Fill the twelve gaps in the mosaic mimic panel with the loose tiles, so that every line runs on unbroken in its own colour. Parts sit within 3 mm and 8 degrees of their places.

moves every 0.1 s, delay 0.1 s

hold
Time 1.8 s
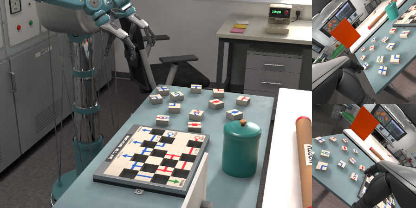C523 R464628687500600500594500467096t515488623i521606624m504606625e372558682 L482638770500600500405500533096t515512623i521394624m504394625e450614848

Le506499501
Le514496503
Le519495503
hold
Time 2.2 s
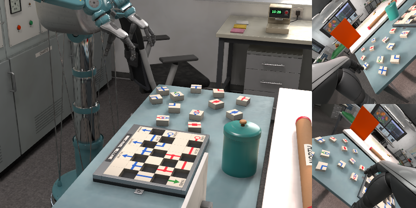C523 R464628687500600500594500467096t515488623i521606624m504606625e372558682 L482638770500600500406500533096t515512623i521394624m504394625e455613849

hold
hold
hold
B501497501
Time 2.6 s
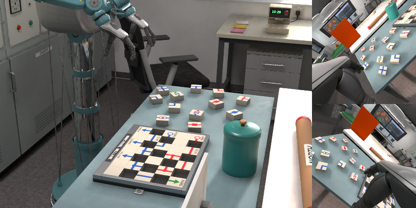C523 R464628687500600500594500467096t515488623i521606624m504606625e372558682 L482638770500600500405500533096t515512623i521394624m504394625e456612849

B503490504
B506480507
B510470510
B513460514
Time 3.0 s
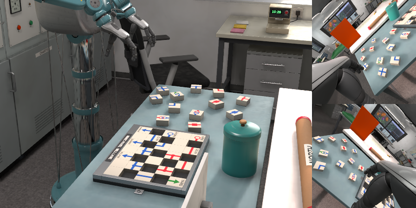C523 R466628681500600500595500469096t515488623i521606624m504606625e375558673 L483638764500600499405500531096t515512623i521394624m504394625e455612841

B516452517
B518447519
B519442520
B520439522
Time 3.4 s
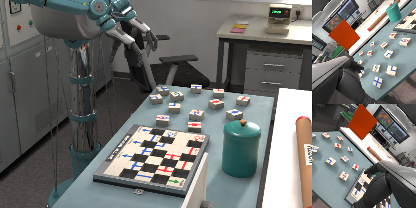C523 R473628660500600500597500474096t515488623i521606624m504606625e382558648 L485638744500600500403500525096t515512623i521394624m504394625e453612820

B521437523
B522437523
B521439522
B520442520
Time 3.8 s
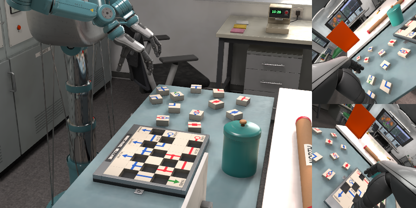C523 R484629635500600500598500481096t515488623i521606624m504606625e394558617 L490638720500600500402500519096t515512623i521394624m504394625e453612794

B518447518
B515453517
B512461514
B510469511
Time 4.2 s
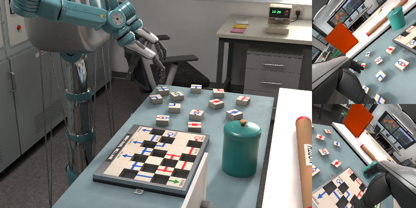C523 R493629617500600500599500486096t515488623i521606624m504606625e404558595 L494638702500600500401500514096t515512623i521394624m504394625e454612774

B507479508
B504489504
hold
hold
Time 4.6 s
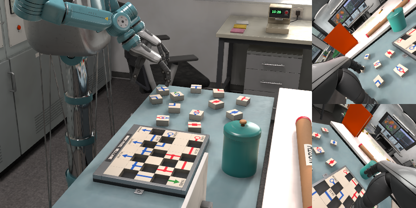C523 R496629612500600500599500488096t515488623i521606624m504606625e407558588 L496638697500600500401500512096t515512623i521394624m504394625e454612769

hold
hold
hold
hold
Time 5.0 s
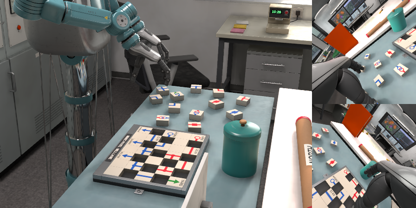C523 R496628613500600500599500488096t515488623i521606624m504606625e407558589 L496638698500600500401500512096t515512623i521394624m504394625e454612769

hold
hold
R504498517500498500500t500505501i500495501m500494500 L509495513500499500500
R509495534500496500500t500510501i500490501m500489500 L519489526500498500500
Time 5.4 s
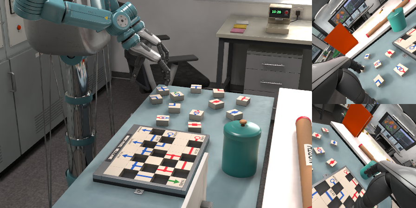C523 R496628615500600500599500489096t515489623i521604625m504605625e407560589 L497637700500600500401500512096t515512623i521394624m504394625e455612770

R513493547500495500500t500510503i500493502m500495500 L525485538500497500500
R515492552500494500500t500502500i500499500 L527484543500497500500
R515492555500493500500t500502500i500498500m500497500 L526483546500497500500
R514492554500493500500t500512501i500492501m500494500 L524482546500497500500e512494532
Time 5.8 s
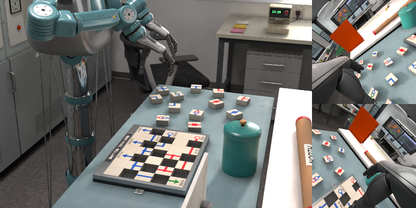C523 R502625636500600500600500497087t515497625i521598626m504599625e416579596 L508631717500600499400500508096t515512623i521394624m504394625e458612781

R514492554500494500500t500500499i500500499m500498500 L522482546500497500500
R515492554500494500500t500503500i500499500m500499500 L521482547501497500500
R515492555500493500500t500512500i500492500m500495500 L519482549501497500500
R514493555500493500500t500498500i500500499m500499500 L516482549500497500500
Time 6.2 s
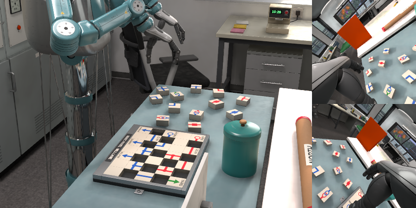C523 R507622659500600500600500507075t515503625i521593626m504595625e431592608 L516623737500600500400500503096t515512623i521394624m504394625e462609795

R514493554500494500500i500502499m500501500 L513482550500496500500
R514492554500494500500t500491499 L512482550500496500500
R514492554500493500500 L510482551501497500500e499487535
R515492554501493500500 L508482551501497500500
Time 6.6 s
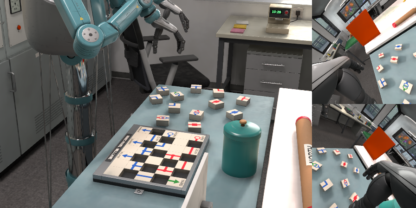C523 R513619681500600499599501516081t515499625i521595625m504595625e447597624 L521615758500600500400500499096t515512623i521394624m504394625e461605809

R515492554501494500500 L505482551500497500500
R514492554500494499500 L503482551500496500500
R514492554500493499500 L500482552500496500500
R514492554500493500500e527491539 L498482552500497500500
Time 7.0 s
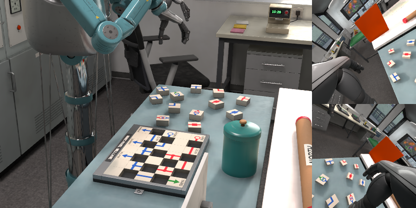C523 R519615704500600499597500525081t515499625i521595625m504595625e460597642 L522608779500600499400500493096t515512623i521394624m504394625e456599823

R514492554501494500500 L496482551501497500500
R514493553501494500500 L494482551501497500500
R513493548500494499500 L492483551500497500500
R510494541500495499500 L490483550500497500500
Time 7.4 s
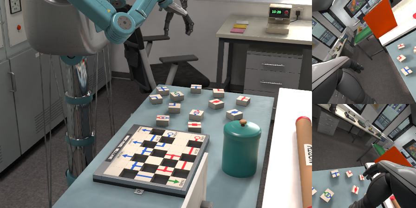C523 R525612726500600499594501534081t515499625i521595625m504595625e469592659 L520600801500600500401500490096t515512623i521394624m504394625e447593835

R506496525 L490484546501497500500
L491487538501497501500
L494493522
hold
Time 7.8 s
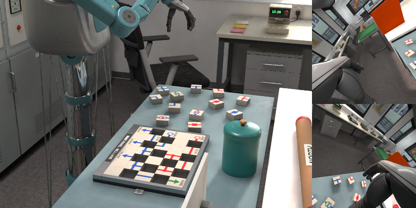C523 R526611733500600500593500536081t515499625i521595625m504595625e471590664 L516595816500600500401500486096t515512623i521394624m504394625e440590840

hold
hold
hold
R500501500 L500501500
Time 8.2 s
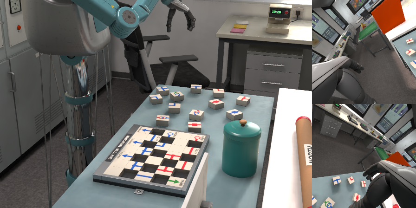C523 R526611732500600500593500536081t515499625i521595625m504595625e471590664 L516595817500600500401500486096t515512623i521394624m504394625e440590841

R500505500e499506501 L500504500e500505500
R500511500e498514503 L500510500e500511500
R500516500e497521504 L500516500e500516500
R500519500e497524504 L500520500e499519500
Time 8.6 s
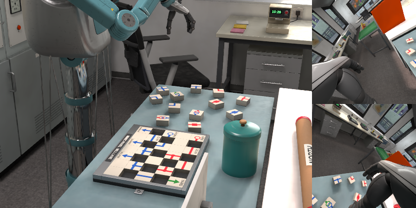C523 R526616732500600500593500536081t515499625i521595625m504595625e470595665 L516599817500600500401500486096t515512623i521394624m504394625e440594840

R500524500e496526504 L500524500e497522500
R500526500e496526503 L500526500e497523499
R500523500e497525502 L500523500e498522500
R500521500e499523502 L501521500e500521500
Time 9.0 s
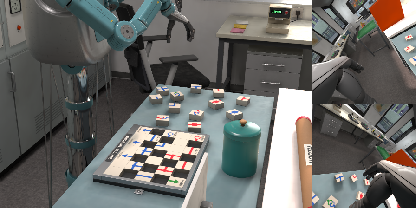C523 R526626732500600500593500536081t515499625i521595625m504595625e468606666 L516609817500600500401500486096t515512623i521394624m504394625e439603840

R500521500e499523502 L501520500e500521500
R500522500e498523502 L500521500e499521500
R500520500e499523502 L500520500e499520501
R500519500e500523502 L500520500e500520501
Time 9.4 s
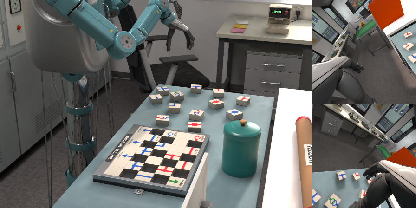C523 R526635732500600500593500536081t515499625i521595625m504595625e467616667 L516618817500600500401500486096t515512623i521394624m504394625e439611840

R500520500e500523502 L500521500e500521500
R500521500e499523502 L500521500e500521500
R500522500e499523502 L500521500e500521500
R500521500e500523502 L500520500e500521500
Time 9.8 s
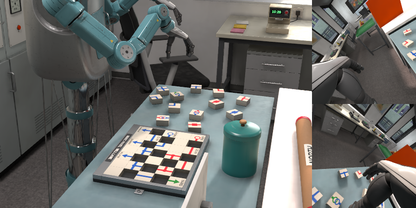C523 R526643732500600500593500536081t515499625i521595625m504595625e467625668 L516627817500600500401500486096t515512623i521394624m504394625e439620840

R500521500e500523502 L500521500e500521500
R500521500e499523502 L500521500e500521500
R500520500e500523503 L500520500e501520501
R500520500e500524503 L500520500e501521501
